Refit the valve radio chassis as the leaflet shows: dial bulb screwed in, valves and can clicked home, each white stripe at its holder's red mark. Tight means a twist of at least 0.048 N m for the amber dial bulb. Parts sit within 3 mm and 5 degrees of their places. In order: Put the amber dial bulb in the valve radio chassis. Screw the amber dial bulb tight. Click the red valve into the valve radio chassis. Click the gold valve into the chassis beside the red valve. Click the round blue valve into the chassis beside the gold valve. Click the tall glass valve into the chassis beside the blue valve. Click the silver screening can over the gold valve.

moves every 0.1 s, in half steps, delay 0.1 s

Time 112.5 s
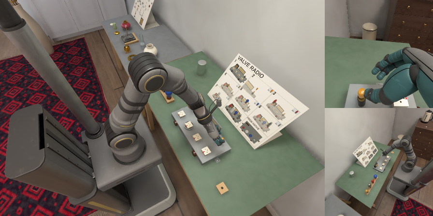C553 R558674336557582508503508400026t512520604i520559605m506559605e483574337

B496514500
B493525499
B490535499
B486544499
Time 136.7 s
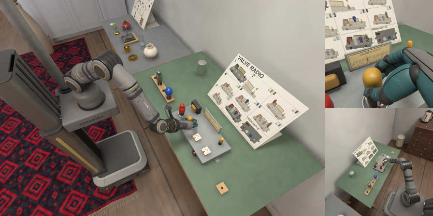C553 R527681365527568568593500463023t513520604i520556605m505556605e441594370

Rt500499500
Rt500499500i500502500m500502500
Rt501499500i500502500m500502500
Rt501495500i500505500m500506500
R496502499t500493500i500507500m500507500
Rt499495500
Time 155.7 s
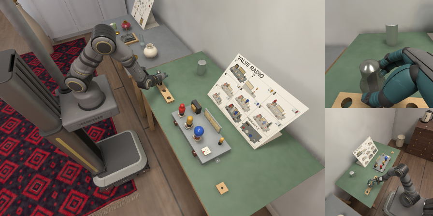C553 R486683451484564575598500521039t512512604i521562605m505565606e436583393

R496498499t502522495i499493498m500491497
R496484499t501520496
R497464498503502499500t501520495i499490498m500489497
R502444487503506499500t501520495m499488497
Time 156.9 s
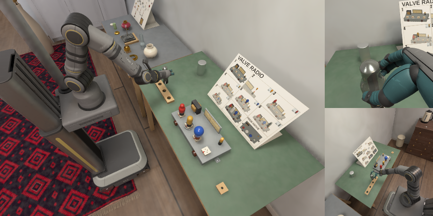C553 R499658429502564577600500498035t512515604i520561605m505564605e416570388

R554454389500528500500
R555458388501528498500
R553460387501526498500
R552464386500526500500
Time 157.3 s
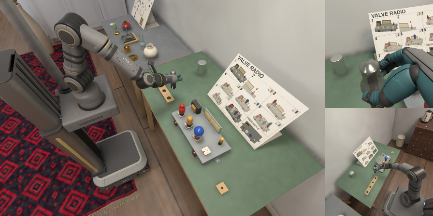C553 R508651412513564576599500483035t512515604i520561605m505564605e414570387

R552466386500526500500
R551472383500528500500
R551476383500528500500
R549480382500528500500
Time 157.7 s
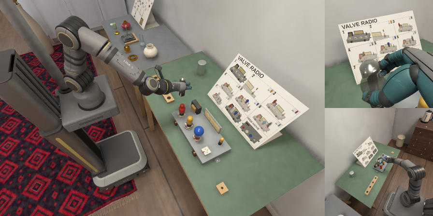C553 R520644389526564573594501466035t512515604i520561605m505564605e418572382

R549484382498528499500
R547490378498528499500
R547496378498528499500
R544506378500528500500
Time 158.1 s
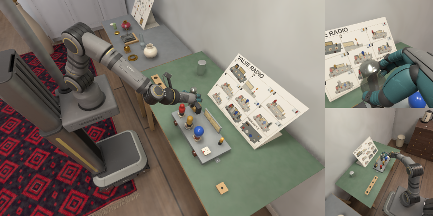C553 R530641367538564567587501451035t512515604i520561605m505564605e424576377

R542516379500526500500
R538532381501526498500
R533546385501528498500
R526566395500528500500t501523494
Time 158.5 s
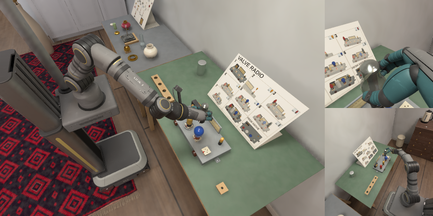C553 R538644346547564560578501438035t512515604i520561605m505564605e432584370

R520582408498528499500
R512596431498526499500
R505600453498524499500e538566472
R498584477500518500500
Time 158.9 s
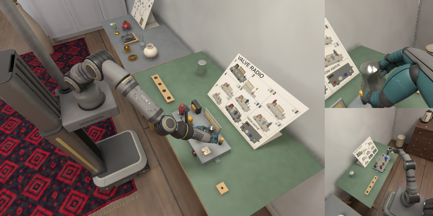C553 R542656331556564553568501427035t512515604i520561605m505564605e437592365

R495562489500514500500
R494536498
hold
hold
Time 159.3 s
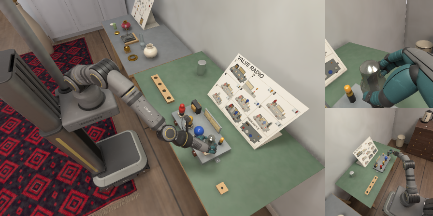C553 R543668327560564547561501421035t512515604i520561605m505564605e439598362

hold
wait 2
R495502504
R494502506
hold
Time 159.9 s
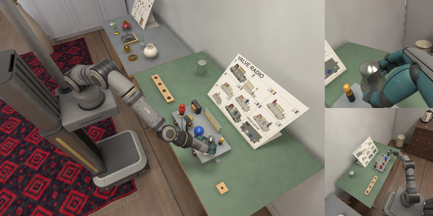C553 R543668328560564547561501421035t512515604i520561605m505564605e439598362

hold
hold
R494508501504500501500
R494516501506500502500
R494520501506502502500
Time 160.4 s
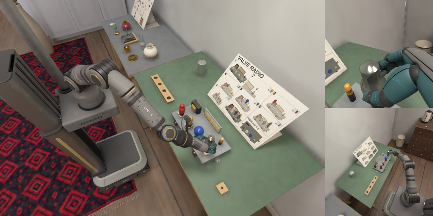C553 R543668328560564548561502421035t512515604i520561605m505564605e439598362

R494518501
R494514501
R494512501
R494510501
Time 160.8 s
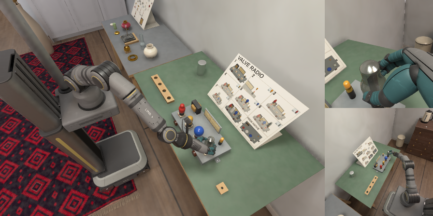C553 R543671328560563549560504420035t512515604i520561605m505564605e440600361

hold
hold
hold
R493510503500498500500t504533489i498484496m500483495
R493518503t504536487i498482495m500482494
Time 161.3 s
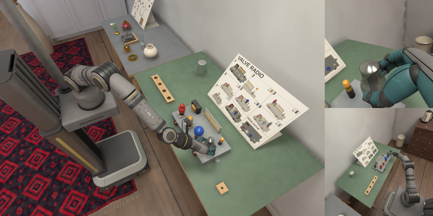C553 R543672328560563549560503420035t512515604i520561605m505564605e440600361

R494524501t504538485i498480494m500480493
R494526501500498500500m499480494
R496526502
R493530503502496501500
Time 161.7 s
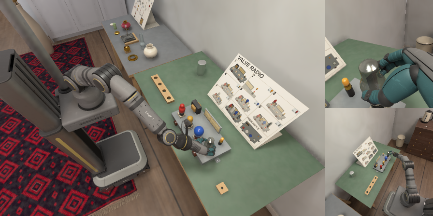C553 R543674328560563549561503421034t514516604i521561605m506563605e441602361

hold
hold
R495512504
R495506504
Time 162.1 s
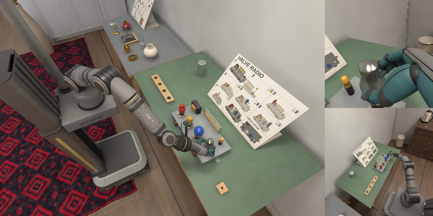C553 R543675327560562550562503422034t515516604i521561605m505563605e441603360

R495500504
R495496504
R495496504
R495496504500500500500t504538485m500480492
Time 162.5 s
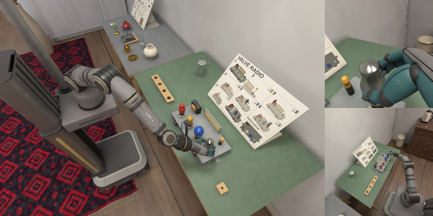C553 R543675328559563550562504422034t513516604i521561605m505564606e441602360

hold
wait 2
R494498501t503521495i499491498m499489497
R494498501498498499500t501500500i500500501m500499500
Rt500499500i500501500m500501500
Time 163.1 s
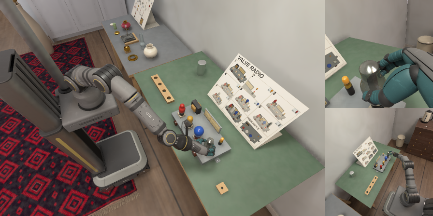C553 R543674328559563550562504422035t512515605i521561605m505564606e441602360

Rt500499500i500502500m500502500
Rt500499500m500502500
Rt500498500i500503500m500502500
Rt500493500i500508500m500507500
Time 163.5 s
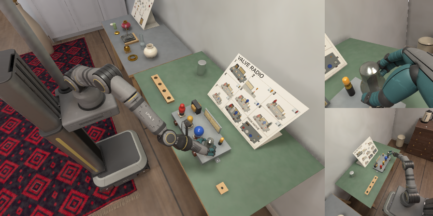C553 R543674328559563550563503422040t512512605i521563606m505567606e441602360

Rt500492500i499509500m500508500
Rt500495500m500505500
Rm500500499
R494504501t501500500
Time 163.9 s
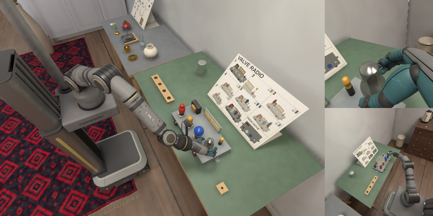C553 R543674328559563550563503422054t512506605i520572606m505572605e441602360

hold
Rt500501500
hold
R493502503
hold
R488496497
R479486488
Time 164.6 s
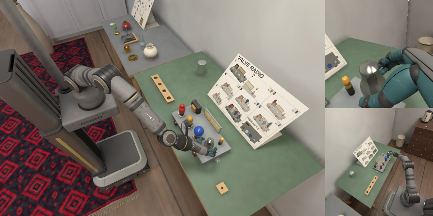C553 R543674328559563550563503422053t512506605i520572606m505572605e440602360

R468472479
R459460471
R463446473498502499500
R477432485497506498500
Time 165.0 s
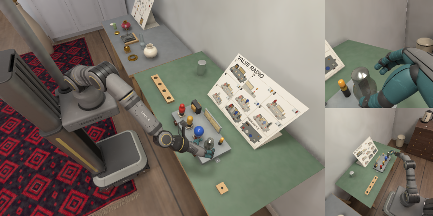C553 R538667323559563550563502422053t512506605i520572606m505572605e437597360

R491430499496506499500
R498442506496506499500
R498462506
hold
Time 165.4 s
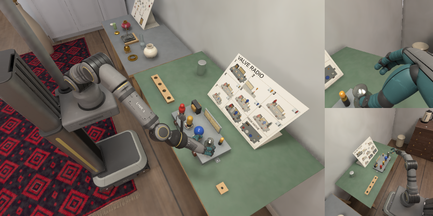C553 R537657323562564546560500420053t512506605i520572606m505572605e434590364

hold
hold
B501501500
B509503500
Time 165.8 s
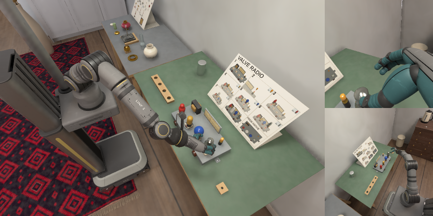C553 R537656323562564546560500420053t512506605i520572606m505572605e434590364

B523508501
B538512501
B545515501
B543514501
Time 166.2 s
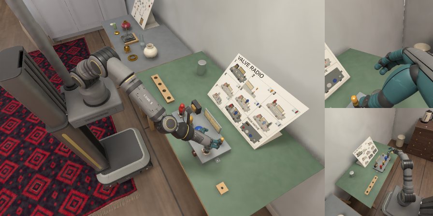C553 R548656333561564546560500420053t512506605i520572606m505572605e445590373

B533511501
B518506500
hold
hold
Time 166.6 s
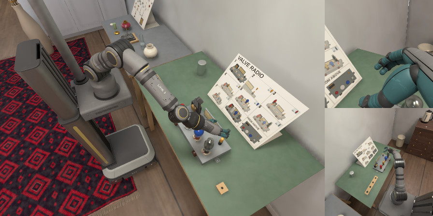C553 R555656340562564546560500420053t512506605i520572606m505572605e451590380

hold
hold
hold
hold
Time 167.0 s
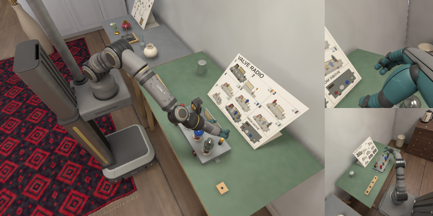C553 R555656339561564546560500420053t512506605i520572606m505572605e451590380

R493502522t500498500i500502500m500503501
R490504544t500492500i500508500m500508501
R488508576501500498500m500508500
R485514595
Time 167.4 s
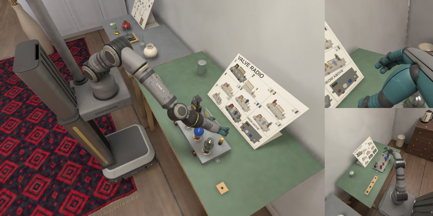C553 R554656346562564546560500420065t512501605i520578606m505578606e450587382

R483520616
R485524624
R487526628501498498500
R487526628
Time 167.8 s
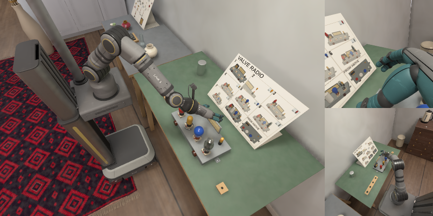C553 R552659367562563546560499420069t512498605i520580606m505580605e449581392

R488524626501500498500
R491522626503500499500
R491522626
R491520626501500498500
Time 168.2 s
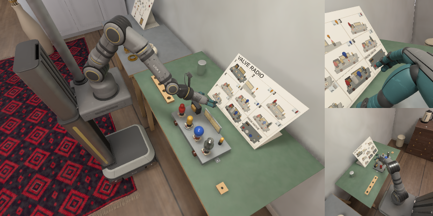C553 R551663390563562547560500420069t512498605i520580606m505580605e449579405

R491520626501500498500e520520593
R489520625e516524595
R489520625501500498500
R486518625501500498500
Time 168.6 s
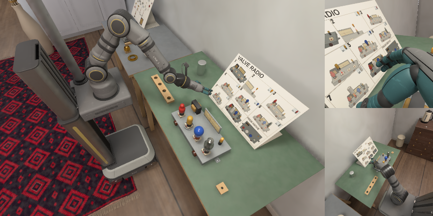C553 R549667412563561547560500420069t512498605i520580606m505580605e449580419

R488516626
R486518625501500498500
R486518625
R485518624502500497500
